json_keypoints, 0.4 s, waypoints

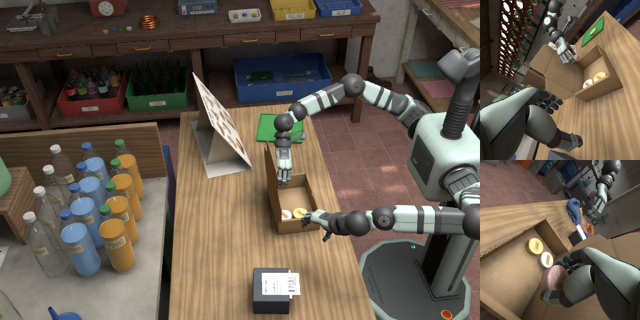R 613 -55 943, 12 0 -99, 4 100 1, 46, tips 13 10 104, 18 67 105, 3 70 105, -11 67 102. L 563 247 993, 20 -15 -97, -55 80 -24, 61, tips 12 -2 105, 18 -76 105, 3 -76 105, -11 -76 102. Base. Camera 831 1120 2069, -4 -75 -65, -99 9 -5
{"right": {"points": [598.6, -55.4, 1061.7, 612.1, -88.2, 942.4, 614.5, -22.3, 942.8], "thumb": [13.1, 10.0, 104.4], "index": [18.0, 66.8, 105.3], "middle": [3.2, 70.5, 105.4], "ring": [-10.7, 67.3, 101.8]}, "left": {"points": [538.5, 265.8, 1108.7, 540.3, 279.8, 982.8, 584.9, 214.9, 1002.3], "thumb": [12.5, -2.3, 104.6], "index": [17.5, -76.1, 105.4], "middle": [3.3, -76.0, 105.4], "ring": [-10.6, -76.1, 102.3]}, "base": [0.0, 0.0, 0.000]}

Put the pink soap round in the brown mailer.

{"right": {"points": [603.5, -41.0, 984.2, 618.5, -65.8, 865.0, 618.3, -14.6, 865.3], "thumb": [11.9, 27.9, 101.4], "index": [17.4, 58.9, 104.5], "middle": [3.4, 63.3, 104.4], "ring": [-10.1, 64.7, 101.4]}, "left": {"points": [538.4, 265.3, 1108.9, 540.1, 279.4, 983.0, 584.7, 214.5, 1002.5], "thumb": [12.6, -2.2, 104.6], "index": [17.5, -76.3, 105.4], "middle": [3.3, -76.6, 105.4], "ring": [-10.5, -76.7, 102.3]}}
